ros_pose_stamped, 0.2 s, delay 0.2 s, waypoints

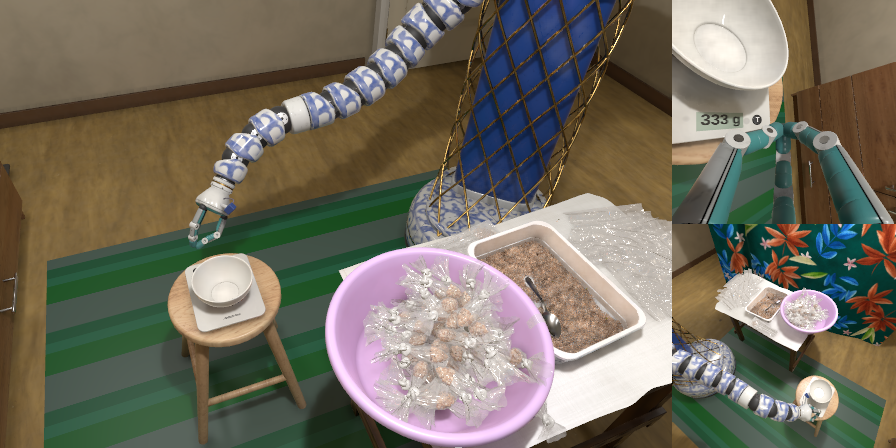R 864 -667 552, 79 -8 -60, 21 -89 40, 0, tips 0 -9 147, 6 3 147, -6 3 147. Camera 1548 -6 1507, -66 -26 -70, -40 92 3
pose: {position: {x: 0.8643, y: -0.6668, z: 0.5516}, orientation: {x: 0.875, y: 0.186, z: 0.424, w: 0.138}}
gripper: {position: 0.0000}
thumb: {thumb_x: 0.0000, thumb_y: -0.0086, thumb_z: 0.1469}
index: {index_x: 0.0062, index_y: 0.0026, index_z: 0.1472}
middle: {middle_x: -0.0062, middle_y: 0.0026, middle_z: 0.1472}

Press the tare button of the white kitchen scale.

pose: {position: {x: 0.8884, y: -0.6609, z: 0.5003}, orientation: {x: 0.876, y: 0.184, z: 0.423, w: 0.138}}
gripper: {position: 0.0003}
thumb: {thumb_x: 0.0000, thumb_y: -0.0037, thumb_z: 0.1448}
index: {index_x: -0.0004, index_y: -0.0008, index_z: 0.1436}
middle: {middle_x: 0.0004, middle_y: -0.0008, middle_z: 0.1436}
